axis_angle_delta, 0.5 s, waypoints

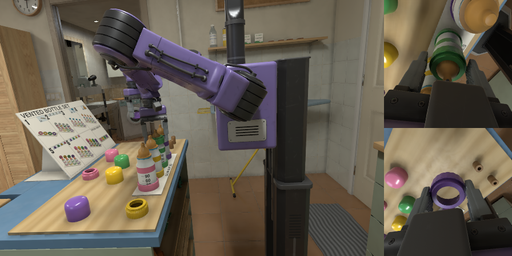R 500 -240 186, 0 0 -100, -64 -77 0, 56. L 357 2 124, 0 0 -100, -96 -28 0, 66. Base. Camera 137 784 344, 10 -97 -23, -99 -8 -8

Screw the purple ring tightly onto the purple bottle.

right position: 0.0 0.0 0.0; rotation: 0.54 -0.57 -0.61 0.2; gripper: 4.6
left position: 0.0 0.0 0.0; rotation: 0.00 0.00 1.00 71.5
base: 0.0 0.0 0.0
